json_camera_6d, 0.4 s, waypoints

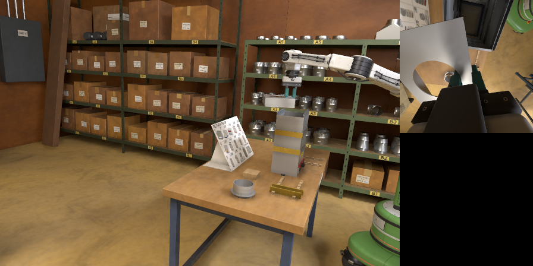R 489 -182 1583, -4 97 23, 99 7 -14, 26. Base. Camera 604, 4 -97 -22
{"arm": {"position": [0.489, -0.182, 1.583], "rotation": [0.151, -0.218, 0.964, 0.988, 0.073, -0.138], "gripper": 0.026}, "base": [0.000, 0.000, 0.000]}

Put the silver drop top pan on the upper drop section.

{"arm": {"position": [0.580, -0.194, 1.649], "rotation": [0.355, -0.194, 0.915, 0.934, 0.118, -0.338], "gripper": 0.000}, "base": [0.000, 0.000, -0.001]}
